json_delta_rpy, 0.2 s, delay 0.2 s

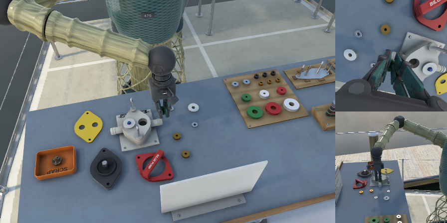R 685 24 103, 0 0 -100, 14 -99 0, 11. Base. Camera 1305 -16 879, -62 6 -78, 10 100 0

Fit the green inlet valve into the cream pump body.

{"arm": {"position": {"x": 5.1, "y": -23.2, "z": -3.6}, "grip": 0.00}}
